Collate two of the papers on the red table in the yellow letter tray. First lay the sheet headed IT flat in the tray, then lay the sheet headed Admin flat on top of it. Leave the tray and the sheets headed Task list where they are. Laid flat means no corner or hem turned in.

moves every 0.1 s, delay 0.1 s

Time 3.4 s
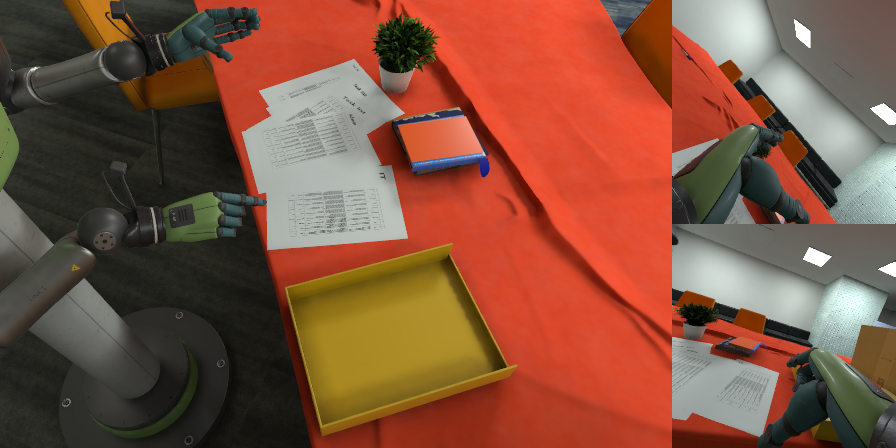C554 R453670381550576541583444505072t515488623i515605624m506544574r490540566l478539560e347673303 L453626449595498468469513406096t515512623i521394624m504394625r487393622l472396602e322661451

R495519538483500494500e517501518
R496523538483500496500e518500522
R501526533485500501500e527499519
R507527523489500508500e538498510
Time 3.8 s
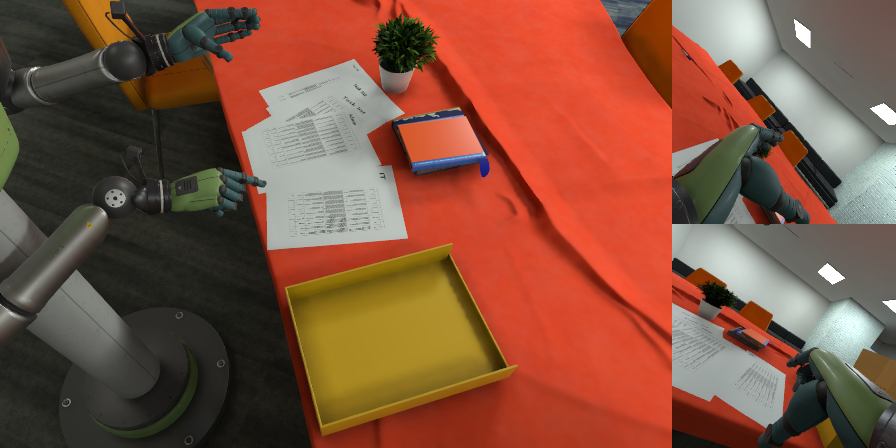C554 R451679397556580521578440519072t515488623i515605624m506544574r490540566l478539560e353673312 L453626449595498468469513406096t515512623i521394624m504394625r487393622l472396602e322661451

R510525512493499512500e540497503
R509520506496499511500e534496499
R506512503498500508500e523497498
R503505500
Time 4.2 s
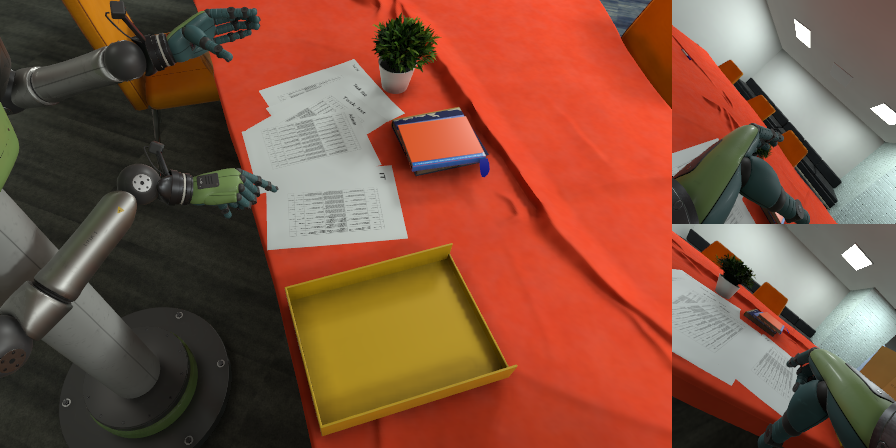C554 R455689402544589513585454525072t515488623i515605624m506544574r490540566l478539560e369672315 L453626449595498468469513406096t515512623i521394624m504394625r487393622l472396602e322661451

hold
R500500500
hold
R502506501
R505517503500500499500e506499499
